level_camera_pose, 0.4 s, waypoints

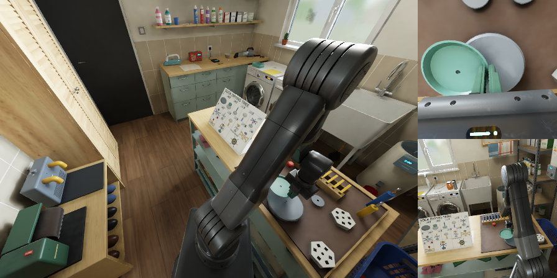R 378 636 315, 0 100 1, 47 1 -88, 5. Base. Camera 712, 0 68 74, 100 0 0
R594659329500600501547501412005 B500500500

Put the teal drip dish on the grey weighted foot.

R597661314500600500547500412000
